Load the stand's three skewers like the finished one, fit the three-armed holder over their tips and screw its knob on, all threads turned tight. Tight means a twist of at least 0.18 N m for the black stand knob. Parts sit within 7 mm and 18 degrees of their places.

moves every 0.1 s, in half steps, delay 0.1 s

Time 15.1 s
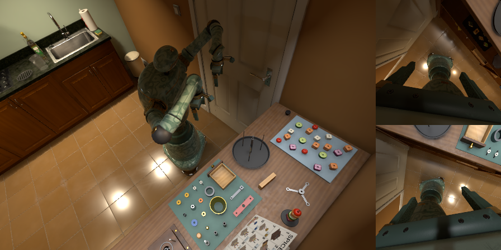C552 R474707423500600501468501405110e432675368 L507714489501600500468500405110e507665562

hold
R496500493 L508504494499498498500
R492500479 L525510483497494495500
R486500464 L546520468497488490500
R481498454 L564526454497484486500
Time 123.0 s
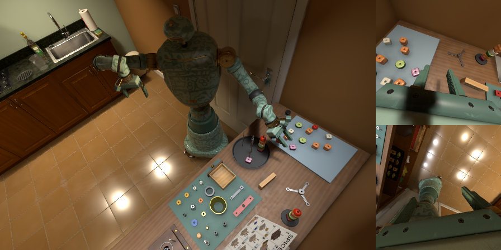C552 R391677439501600500401501515110e338645484 L590742377554569452433501426043e564737467

L597556518501504502500e552474550
L597556518502502504500e542476539
L595556519e533478530
L593556520501502502500
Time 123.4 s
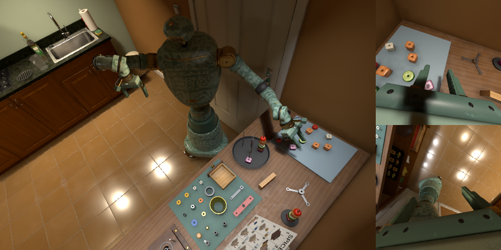C552 R391677439501600500401501515110e338645484 L610753381551571452431501428043e575732477

L591556521
L587552521501502502500
L569540517
L544528511
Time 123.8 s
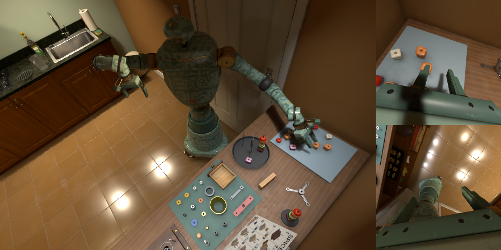C552 R391677439501600500401501515110e338645484 L627763384550572451430500428043e580728480

L521516505
hold
hold
hold
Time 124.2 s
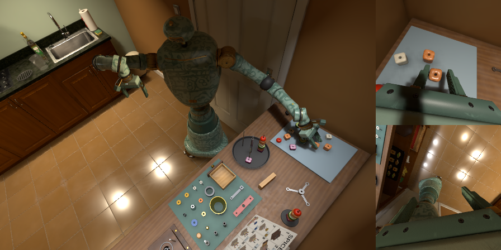C552 R391677439501600500401501515110e338645484 L635768386549572451430500429043e581726480

hold
L501498506
L502498508502498499500
L503510505
L501524502
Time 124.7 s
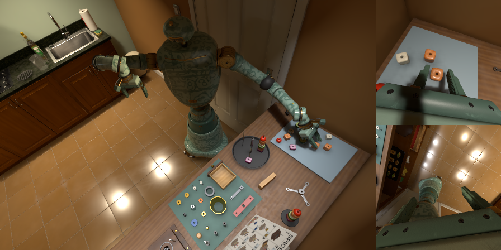C552 R391677439501600500401501515110e338645484 L636768387550572452430501428043e581726481

L500530500
L500524500498500501497
L501514502500500500496
L499506503500500500497
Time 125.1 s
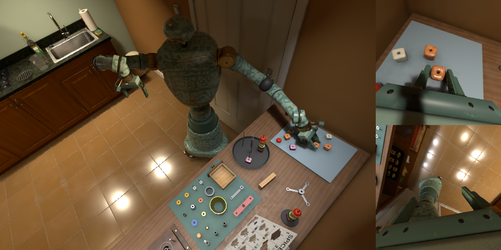C552 R391677438501600500401501515110e338645484 L636774387550572452431501428040e580728480

L498502501
L500502500500500500497
hold
L500498500500500500497
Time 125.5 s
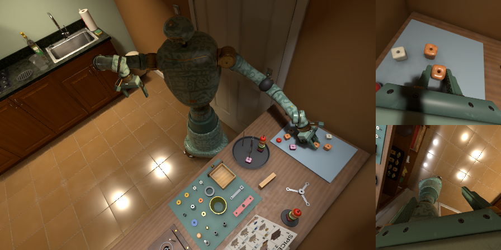C552 R391677439501600500401501515110e338645484 L636775387550572452431501428034e580728480

hold
L501498502500500500497
hold
hold
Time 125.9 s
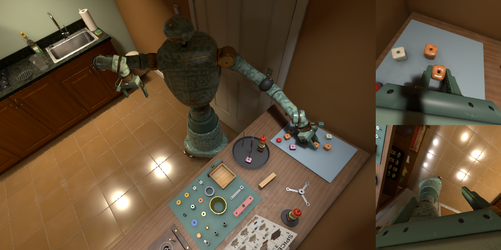C552 R391677439501600500401501515110e338645484 L636775388550572452431501428031e580728480

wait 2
L498476501
L496452500
L480428497500496500500
L461420493500492500500
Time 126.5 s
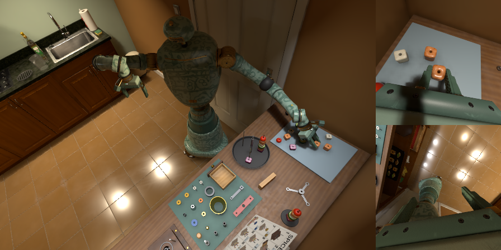C552 R391677438501600500401501515110e338645484 L636770388550572453431501428030e581727481

L433426491499490498500
L410438487499490498500
L401448485499492498500
L396452485499492498500
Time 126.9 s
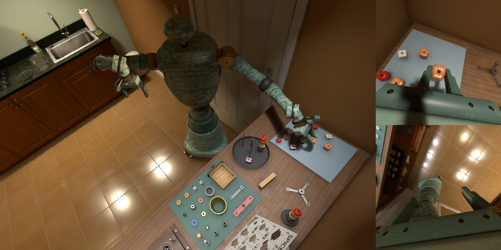C552 R391677439501600500401501515110e338645484 L623755386554572455435501424030e578729479

L394456486499494498500e460526466
L394458486499496498500
L392458485497496499500
L392458485497494499500
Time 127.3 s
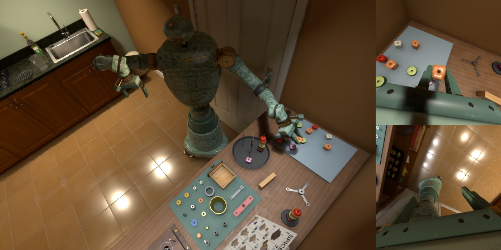C552 R391677439501600500401501515110e338645484 L601746382557570457438501421030e570735473

L391458484
L393460484500496500500
L392462485500494500500e410512438
L391462484500494500500e405504441
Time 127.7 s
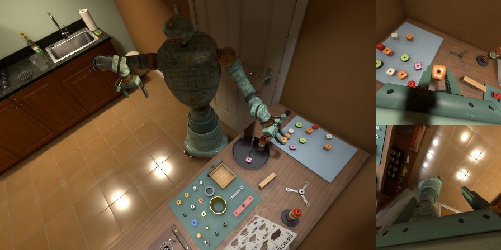C552 R391677438501600500401501515110e338645484 L579737379558570458441501419030e554740461

L393464483500494500500e400498445
L393468483501492502500e398490449
L397472483503490501500
L403474482503490501500
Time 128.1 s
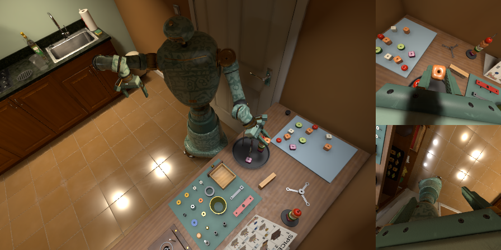C552 R391677439501600500401501515110e338645484 L556730376560570461445501417030e534740450

L423482485502492504500
L447490489502492504500
L475498495e462490492
L493500499501498502500
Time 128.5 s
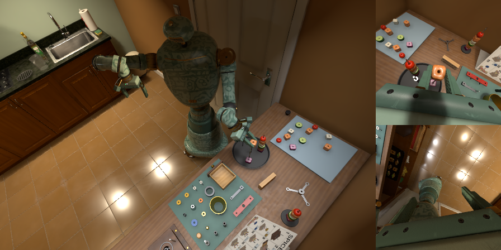C552 R391678439501600500401501515110e338645484 L539726373561571466450502413030e517736443

hold
hold
hold
L500510500
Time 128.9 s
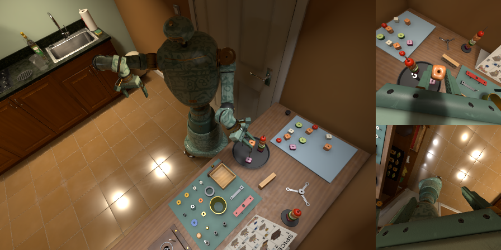C552 R391677439501600500401501515110e338645484 L538726372561572467451502413030e514735443

L498520501
L499526503
L501528502498500501500
L501538502
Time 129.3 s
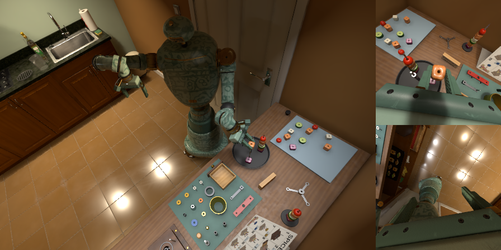C552 R391677439501600500401501515110e338645484 L538730372561572467451502413030e515737444

L498554501
L498574501e531524529
L500590500e540526534
L501600502e540524534
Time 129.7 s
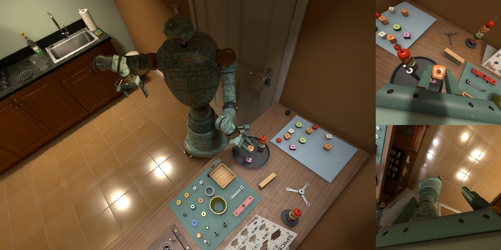C552 R391677439501600500401501515110e338645484 L538743372561572467451501413030e519741449

L499602503e534522532
L499590503e529516526
L500576500e522510518
L498554501e515504512
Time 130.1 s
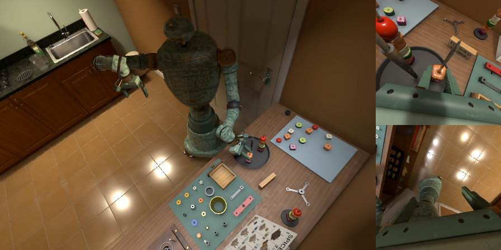C552 R391677439501600500401501515110e338645484 L538763373562571467451501413031e527745456

L499536503501500502514
L499518503
hold
L500500500
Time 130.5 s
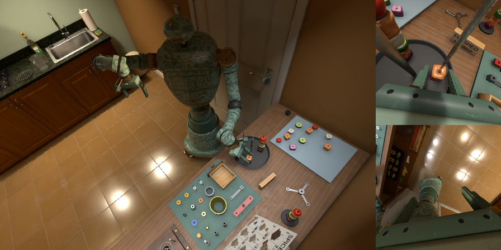C552 R391678439501600500401501515110e338645484 L538770373561572467451501413045e529746458

hold
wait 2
L488480508
L474460515
L460438523499500498500
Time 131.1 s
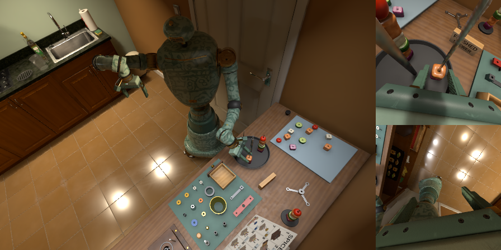C552 R391677438501600500401501515110e338645484 L537768374561572467451501413045e528746458

L456420524497496495500
L464404523496492493500e441492485
L479392520495490491506
L501386520495486491500
